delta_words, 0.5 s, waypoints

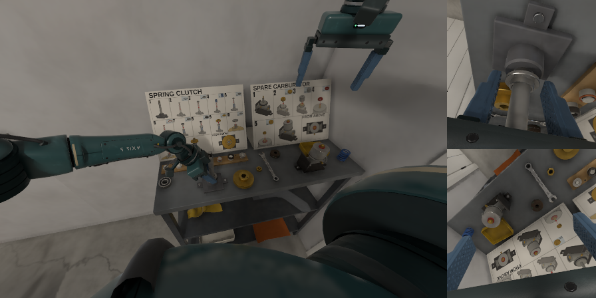R 242 121 362, 4 100 9, -97 1 25, 110. L -44 453 347, 49 87 10, -20 0 98, 46. Base. Camera 507, 0 68 74, 100 0 0

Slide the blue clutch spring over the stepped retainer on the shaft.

R right 75 down 14 away 11 tipaway 5 cw 41 tipleft 3 L right 0 tipaway 0 B500500500
